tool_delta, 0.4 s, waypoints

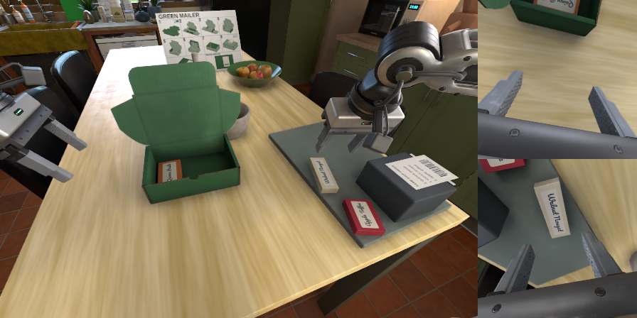R 212 273 343, 0 95 31, -100 0 -1, 61. L -333 268 298, 41 91 11, 26 0 -96, 85. Base. Head -15 42. Camera 398, 0 67 74, 100 0 0

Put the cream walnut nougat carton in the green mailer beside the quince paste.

R509500529500500499494 L500500500 B500500500
